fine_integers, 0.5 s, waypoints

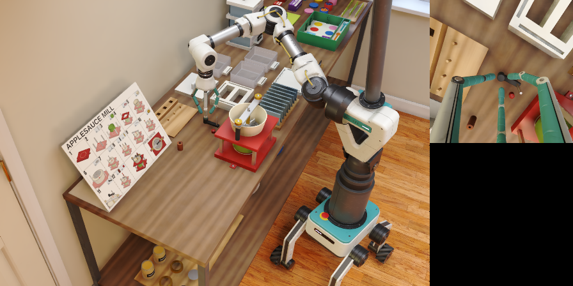R 335 -595 830, 0 0 -100, -29 96 0, 34, tips 0 -23 200, 20 12 199, -20 12 199. Base. Camera 1375 553 2119, -50 -53 -69, -73 69 0
33489,-59547,83044,-4533,31045,-21,3376,0,-2309,19951,1981,1202,19920,-2031,1198,19909,0,0,0

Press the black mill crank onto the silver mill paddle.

33630,-59457,80133,-4746,31026,6,2472,0,-1809,19951,1681,902,19920,-1731,998,19909,17,-4,2
